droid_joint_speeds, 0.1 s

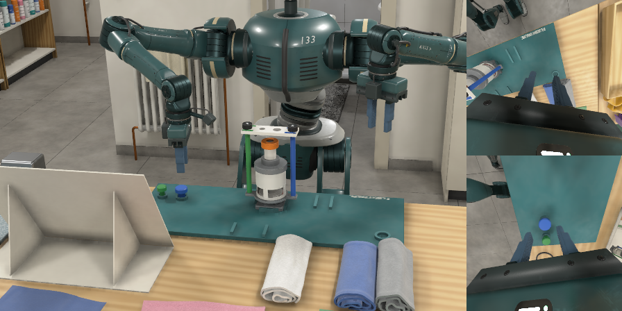R joints 117 50 -125 112 -78 72 136, 426 -233 118, 0 0 -100, 99 15 0, 48. L joints 103 56 -82 102 102 -107 -163, 440 274 257, 0 0 -100, 52 85 0, 34. Torso joints 414. Base. Camera 2061 303 886, -89 -22 -40, -22 98 -4

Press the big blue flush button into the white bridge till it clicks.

[-0.23, 0.00, -0.10, -0.04, -0.22, -0.22, 0.02, 0.56, 0.00, 0.00, 0.00, 0.01, 0.00, 0.00, 0.00, 0.70, 0.001, 0.000, 0.000, 0.00]
